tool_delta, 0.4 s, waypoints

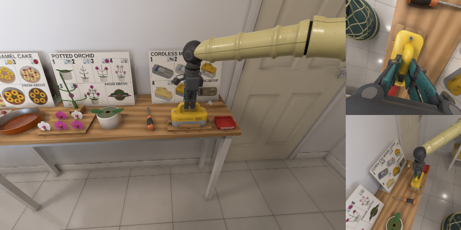R 77 390 594, -1 100 0, -6 0 100, 19. Camera 515, 0 61 79, 100 0 0

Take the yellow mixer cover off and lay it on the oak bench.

R500500498500500499481
